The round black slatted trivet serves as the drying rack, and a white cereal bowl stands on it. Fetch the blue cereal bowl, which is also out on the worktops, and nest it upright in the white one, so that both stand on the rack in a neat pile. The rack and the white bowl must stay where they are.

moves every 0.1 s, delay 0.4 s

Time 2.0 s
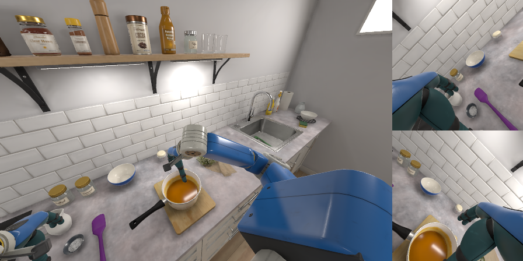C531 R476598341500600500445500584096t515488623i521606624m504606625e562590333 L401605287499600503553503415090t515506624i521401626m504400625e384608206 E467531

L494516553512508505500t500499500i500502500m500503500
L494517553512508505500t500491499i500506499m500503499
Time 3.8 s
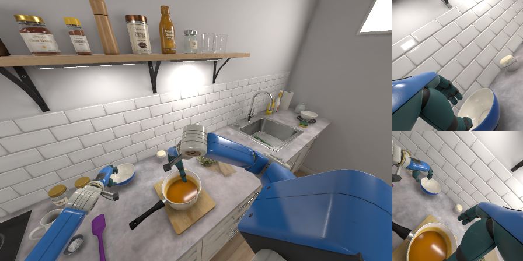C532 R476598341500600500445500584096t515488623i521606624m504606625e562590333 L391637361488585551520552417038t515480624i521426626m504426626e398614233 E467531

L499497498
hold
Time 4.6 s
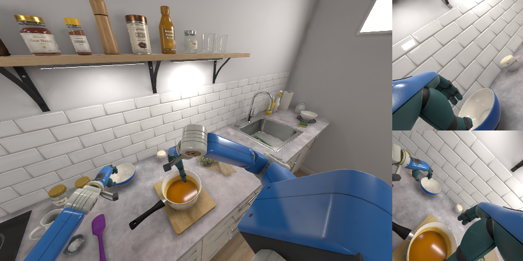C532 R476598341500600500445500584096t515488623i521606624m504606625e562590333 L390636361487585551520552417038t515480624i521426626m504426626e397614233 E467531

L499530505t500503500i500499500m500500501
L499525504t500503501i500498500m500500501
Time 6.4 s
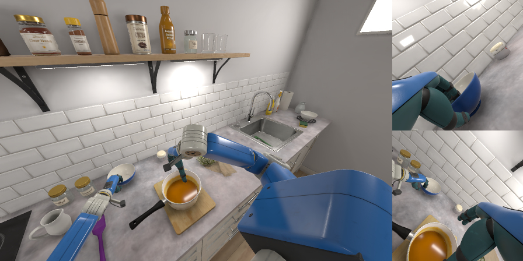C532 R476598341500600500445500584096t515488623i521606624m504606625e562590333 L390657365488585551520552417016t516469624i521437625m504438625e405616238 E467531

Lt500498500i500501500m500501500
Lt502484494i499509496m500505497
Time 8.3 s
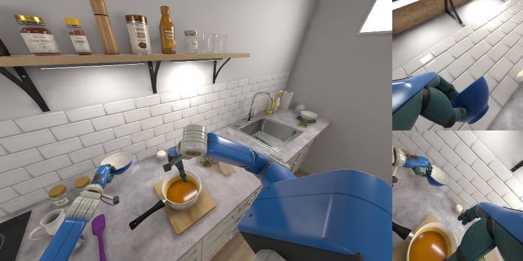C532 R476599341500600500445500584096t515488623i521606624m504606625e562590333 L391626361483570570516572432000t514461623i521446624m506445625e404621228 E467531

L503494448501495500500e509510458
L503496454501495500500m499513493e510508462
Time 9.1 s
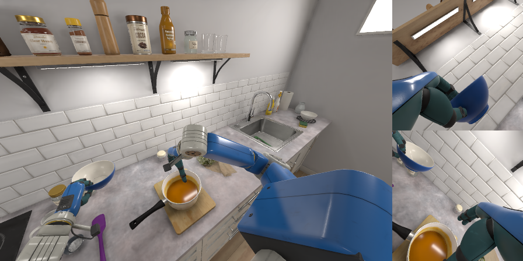C531 R476598341500600500445500584096t515488623i521606624m504606625e562590333 L392612326475568569524573436000t515461623i521446624m508445625e407627200 E467531

hold
hold
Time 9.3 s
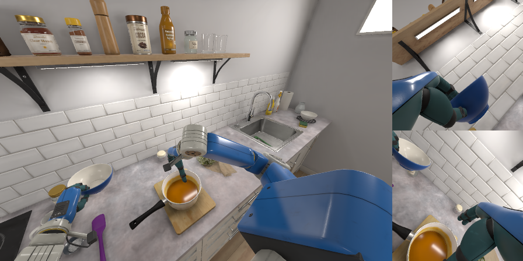C531 R476599341500600500445500584096t515488623i521606624m504606625e562590333 L392612322474569568525573436000t515461623i521446624m505445625e408627196 E467531

L501497499502500501500
Lm501511494 B500499500
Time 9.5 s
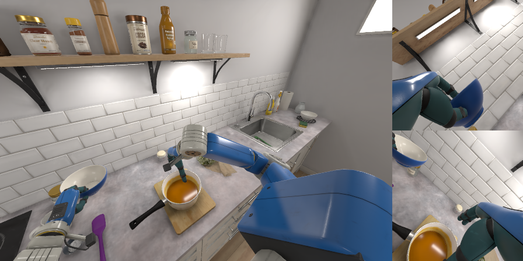C531 R476599341500600500445500584096t515488623i521606624m504606625e562590333 L392612322474569568525573436000t516462623i521446624m501448623e408627196 E467531

B498495500
B496489500
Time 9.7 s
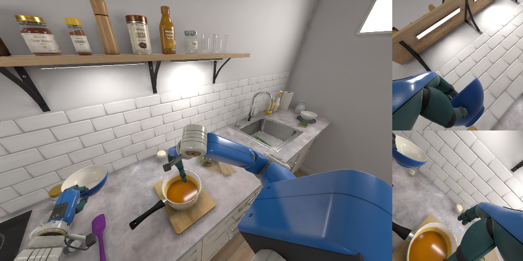C531 R476599341500600500445500584096t515488623i521606624m504606625e562590333 L392612322474569568525573436000t516461623i520446624m504447624e408627195 E467531

B495482501
Lm499512493 B493475501
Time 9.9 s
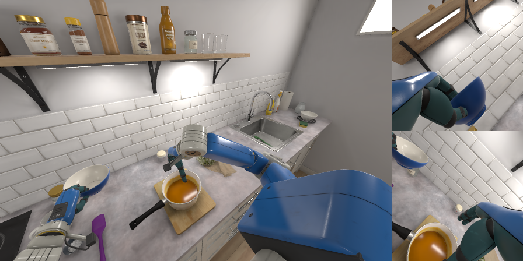C531 R476599341500600500445500584096t515488623i521606624m504606625e562590333 L392612322474568568525573436000t516461623i520446624m504446624e408627195 E467531

B491469502
B489465502
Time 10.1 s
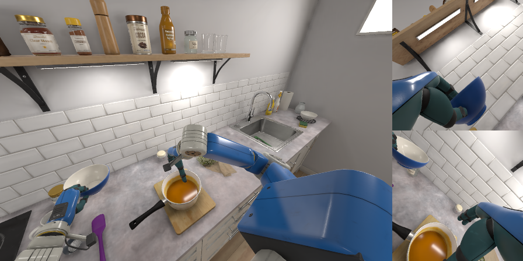C531 R476599341500600500445500584096t515488623i521606624m504606625e563590333 L393612322473568569525573437000t516461623i520446624m506446624e410628196 E467531

B488460502
B486455502
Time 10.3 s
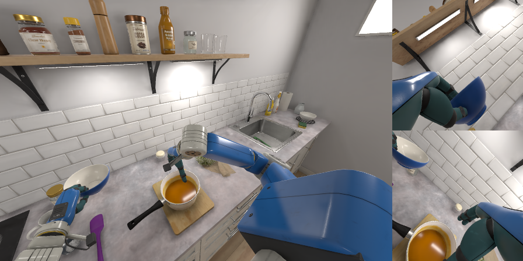C531 R477598341501600500445500584096t515488623i521606624m504606625e564590334 L393612322474568569525574437000t516461623i520446624m506446624e411628196 E467531

B485449502
B483445502
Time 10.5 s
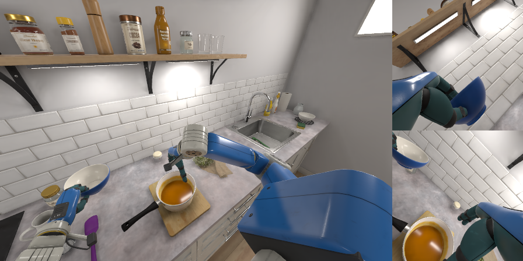C531 R477598342501600500445500584096t515488623i521606624m504606625e565590334 L394612322474568569525573437000t516461623i520446624m506446624e411628197 E467531

B482442502
B482438503
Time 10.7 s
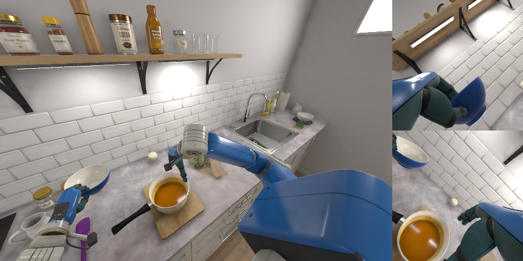C531 R477599342500600500445500584096t515488623i521606624m504606625e564590333 L393612322473568569525574437000t516461623i520446624m506446624e410628196 E467531

B481435503
B480432503
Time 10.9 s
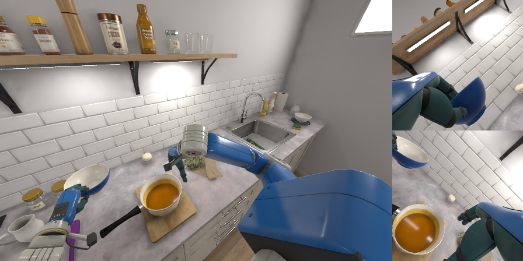C531 R477599341500600500445500584096t515488623i521606624m504606625e564590334 L393612322474568569525573437000t516461623i520446624m506446624e410628196 E467531

B479431503
B478428503
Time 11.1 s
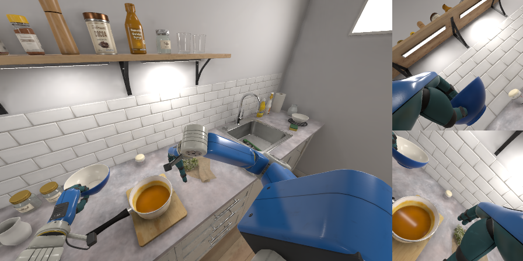C531 R477599341500600500445500584096t515488623i521606624m504606625e564590333 L393612322474568569525573437000t516461623i520446624m506446624e410628196 E467531

B478428503
B478427503
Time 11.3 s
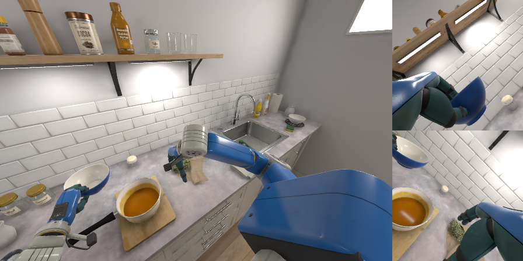C531 R476598341500600500445500584096t515488623i521606624m504606625e564590334 L393612322474568569525574437000t516461623i520446624m506446624e410628196 E467531

B478427503
B479429503
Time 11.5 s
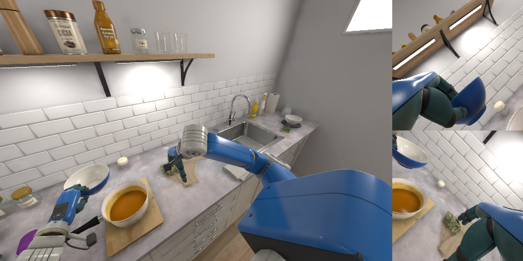C531 R476599341500600500445500584096t515488623i521606624m504606625e563590333 L393612322474568569525573437000t516461623i520446624m506446624e410628196 E467531

B479430503
B480432503
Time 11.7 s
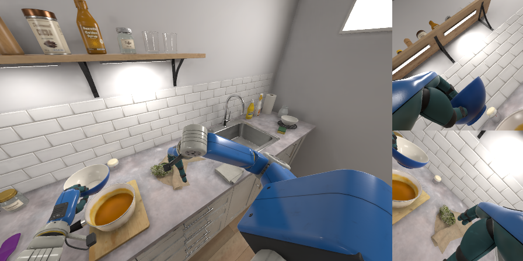C531 R476599341500600500445500584096t515488623i521606624m504606625e563590333 L393612322473568569525573437000t516461623i520446624m506446624e409628196 E467531

B480433503
B481436503
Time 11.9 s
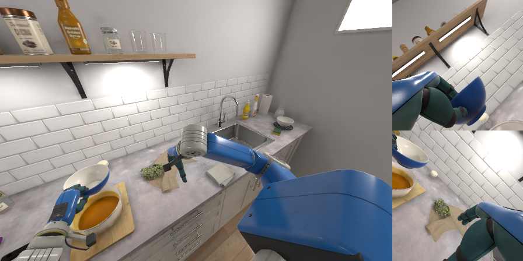C531 R476599341500600500445500584096t515488623i521606624m504606625e562590333 L392612322473568569525574437000t516461623i520446624m506446624e409628196 E467531

B482440503
B483444503
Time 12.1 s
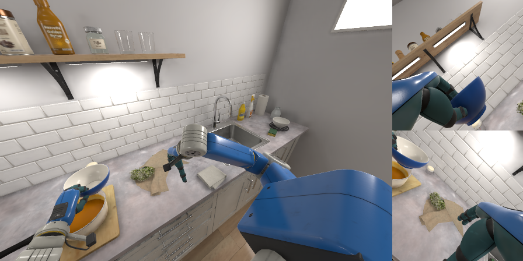C532 R476599341500600500445500583096t515488623i521606624m504606625e562590333 L392612322473568568525573437000t516461623i520446624m506446624e408628195 E467531

B484447502
B485451502
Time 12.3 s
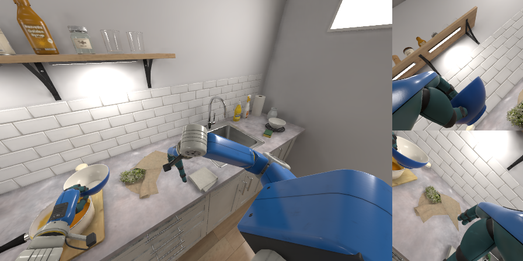C532 R476599341500600500445500584096t515488623i521606624m504606625e562590333 L392612322473568568525573437000t516461623i520446624m506446624e409628195 E467531

B487456502
B489462502
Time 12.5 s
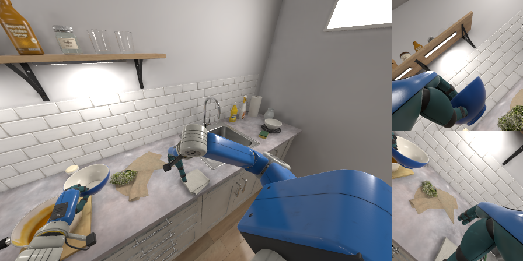C532 R476599341500600500445500584096t515488623i521606624m504606625e561590333 L392612322473568568524573437000t516461623i520446624m506446624e408628195 E467531

B490467501
B492473501
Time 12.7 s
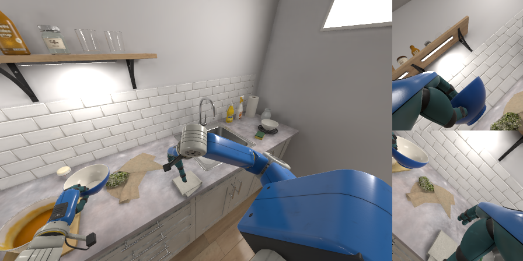C532 R476599341500600500445500584096t515488623i521606624m504606625e561590333 L392612322473568568525573437000t516461623i520446624m506446624e408628195 E467531

B493479501
B495485501
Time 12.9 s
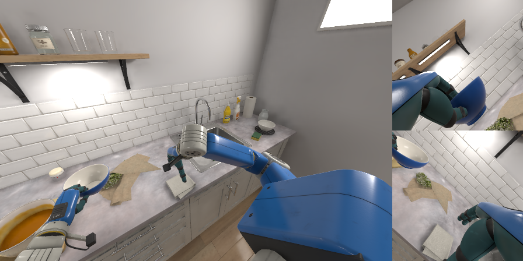C532 R475599341500600500445500584096t515488623i521606624m504606625e561590333 L392612322473568568524573437000t516461623i520446624m506446624e407628195 E467531

B497491500
hold
